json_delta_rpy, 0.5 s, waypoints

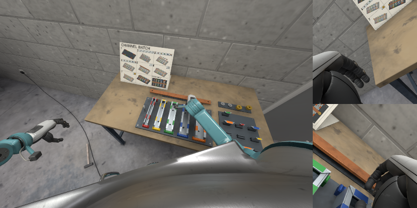R 442 -330 46, 14 -8 -99, 79 -59 16, 13, tips 17 27 107, 18 67 108, 6 44 74. L 402 380 136, 13 -3 -99, -96 26 -14, 50, tips 15 -14 125, 21 -79 126, 4 -79 125. Base. Head -15 55. Camera 110 -19 638, 55 -15 -82, -26 -97 0

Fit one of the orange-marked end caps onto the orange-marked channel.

{"right": {"position": {"x": -22.9, "y": -32.1, "z": 69.3}, "rotation": {"roll": 1.4, "pitch": 1.9, "yaw": -1.0}, "grip": 0.16, "thumb": {"thumb_x": 0.1, "thumb_y": -1.9, "thumb_z": 0.1}, "index": {"index_x": 0.0, "index_y": 1.5, "index_z": -0.1}, "middle": {"middle_x": 0.0, "middle_y": 0.1, "middle_z": 0.3}}, "left": {"grip": 0.53, "thumb": {"thumb_x": 0.1, "thumb_y": 0.1, "thumb_z": 0.0}, "index": {"index_x": -0.5, "index_y": 0.5, "index_z": 0.0}, "middle": {"middle_x": -0.2, "middle_y": -0.7, "middle_z": 0.0}}}
